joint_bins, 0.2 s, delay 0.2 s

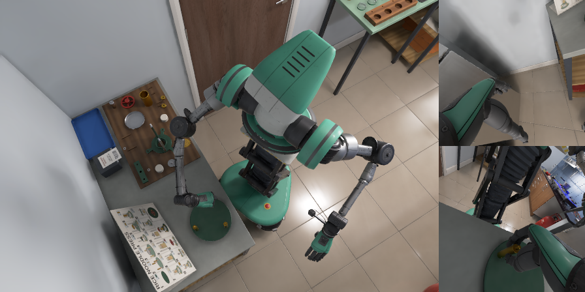R joints 60 25 -89 65 105 -80 -112, 394 -84 82, 0 -2 -100, -83 56 -1, 13, tips 15 37 123, 24 64 125, 7 67 125, -10 40 65, -21 40 59. L joints -61 34 34 126 41 -41 10, 234 441 119, -1 0 -100, -98 -17 1, 96, tips 15 12 123, 21 -106 124, 4 -106 125, -13 -107 122, -28 -104 102. Torso joints 439. Base. Camera 558 248 1609, -26 -29 -92, -65 76 -5

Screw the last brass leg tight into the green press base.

120 154 127 163 109 182 205 0 128 127 128 128 128 128 128 128 128 128 128 127 128 128 127 129 128 128 128 127 127 128 255 128 128 128 128 128 128 128 128 128 128 128 128 128 128 128 128 128 128 128
